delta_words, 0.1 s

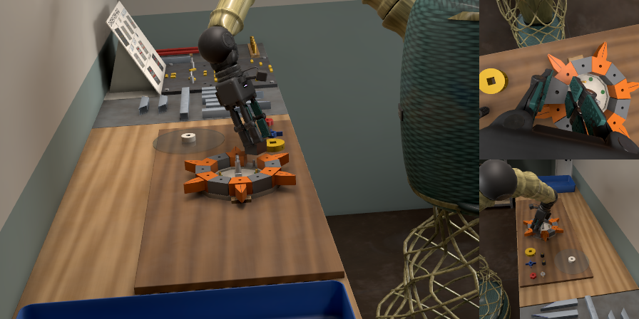R 1 597 1695, 34 92 -18, -46 0 -89, 34. Camera 704, -2 36 93, 100 6 0

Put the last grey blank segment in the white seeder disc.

R down 5 near 1 close 34
